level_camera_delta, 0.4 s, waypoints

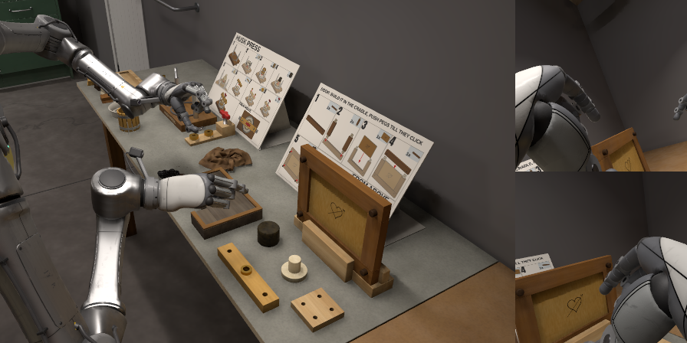R -60 571 828, 65 54 53, 76 -46 -46, 39, tips 12 13 134, 16 89 135, 7 47 80, -11 44 71. L -142 534 1092, 52 50 -69, -48 84 25, 39, tips 13 -12 128, 16 -89 130, 7 -47 80, -11 -43 71. Base. Camera 791, 0 53 85, 100 0 0

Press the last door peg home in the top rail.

R483504477484488488499t500500500i500500500m500500499r500500500 L497500499499501500499t500499501i500501500m500500500r500500500 B500500500
